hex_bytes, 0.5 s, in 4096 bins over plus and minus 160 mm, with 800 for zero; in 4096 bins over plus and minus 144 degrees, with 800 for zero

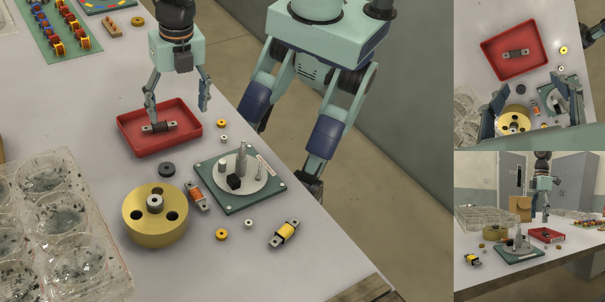R -69 638 755, 0 100 0, 92 0 39, 98. Base. Camera 755, 4 71 70, 100 -5 0

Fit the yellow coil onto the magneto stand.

2F49C861D7FF8037924A4800800800
